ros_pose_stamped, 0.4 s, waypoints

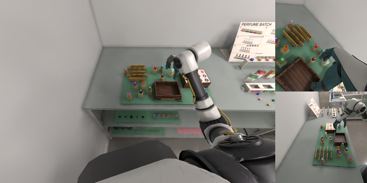R 479 -350 190, 0 1 -100, 100 -4 0, 74, tips 15 2 124, 24 90 125, 6 93 125, -10 40 66, -22 39 60. Base. Camera 64 -26 656, 57 -16 -80, -28 -96 0
pose: {position: {x: 0.4787, y: -0.3498, z: 0.1900}, orientation: {x: -0.720, y: -0.694, z: -0.002, w: 0.002}}
gripper: {position: 0.0744}
thumb: {thumb_x: 0.0150, thumb_y: 0.0018, thumb_z: 0.1245}
index: {index_x: 0.0238, index_y: 0.0896, index_z: 0.1254}
middle: {middle_x: 0.0061, middle_y: 0.0928, middle_z: 0.1254}
ring: {ring_x: -0.0098, ring_y: 0.0403, ring_z: 0.0663}
little: {little_x: -0.0217, little_y: 0.0391, little_z: 0.0601}
base: {forward: 0.0000, left: 0.0000, turn_left: 0.000}

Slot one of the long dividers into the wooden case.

pose: {position: {x: 0.5147, y: -0.3181, z: 0.1710}, orientation: {x: -0.740, y: -0.673, z: 0.000, w: 0.003}}
gripper: {position: 0.0379}
thumb: {thumb_x: 0.0151, thumb_y: 0.0200, thumb_z: 0.1245}
index: {index_x: 0.0238, index_y: 0.0690, index_z: 0.1255}
middle: {middle_x: 0.0060, middle_y: 0.0724, middle_z: 0.1254}
ring: {ring_x: -0.0098, ring_y: 0.0405, ring_z: 0.0665}
little: {little_x: -0.0213, little_y: 0.0398, little_z: 0.0608}
base: {forward: 0.0001, left: 0.0000, turn_left: 0.001}
